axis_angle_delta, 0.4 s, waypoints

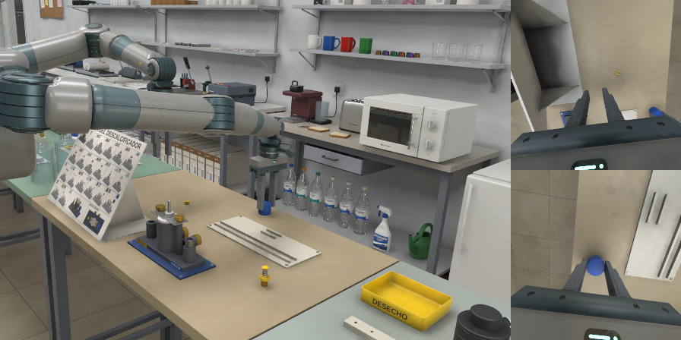R 803 -215 34, 0 0 -100, -100 -1 0, 41. L 540 -3 201, 0 0 -100, 100 0 0, 32. Base. Camera -245 -1275 590, 66 70 -28, 74 -67 5

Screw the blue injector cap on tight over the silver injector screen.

right position: -8.5 -3.3 6.9; rotation: -0.02 -0.03 1.00 10.5; gripper: 3.4
left position: 8.4 1.1 -9.8
base: 0.0 0.0 0.0
